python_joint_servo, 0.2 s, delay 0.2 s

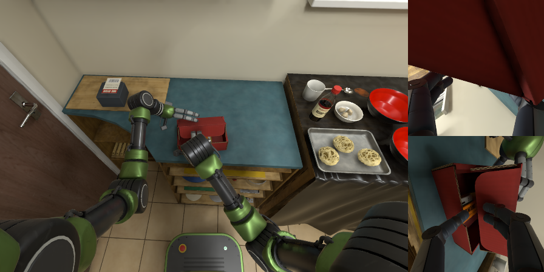R joints -40 3 117 -10 -107 32, 511 30 106, 82 5 -57, 57 4 82, 25, tips 0 -21 146, 12 21 146, -12 20 147. L joints 2 22 81 33 -84 -112, 631 52 100, -4 -93 -36, 54 29 -79, 83, tips 0 51 146, 12 -50 147, -12 -50 147. Torso joints 645. Base. Head 0 57. Camera 104 1 778, 54 0 -84, 0 -100 0
right.servo_j([-0.701, 0.051, 2.038, -0.168, -1.866, 0.567])
right.gripper.move(0.025)
right.move_thumb(0.000, -0.021, 0.146)
right.move_index(0.012, 0.021, 0.146)
right.move_middle(-0.012, 0.020, 0.147)
left.servo_j([0.035, 0.389, 1.421, 0.572, -1.465, -1.946])
left.gripper.move(0.083)
left.move_thumb(0.000, 0.051, 0.146)
left.move_index(0.012, -0.050, 0.147)
left.move_middle(-0.012, -0.050, 0.147)
torso.move(0.645)
base.move(0.000, 0.000, 0.000)
head.move(-0.001, 1.000)

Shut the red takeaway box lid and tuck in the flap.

right.servo_j([-0.709, 0.018, 2.002, -0.163, -1.804, 0.587])
right.gripper.move(0.027)
right.move_thumb(0.000, -0.023, 0.146)
right.move_index(0.012, 0.024, 0.147)
right.move_middle(-0.012, 0.021, 0.147)
left.servo_j([0.026, 0.326, 1.502, 0.557, -1.365, -2.047])
left.gripper.move(0.081)
left.move_thumb(0.000, 0.048, 0.146)
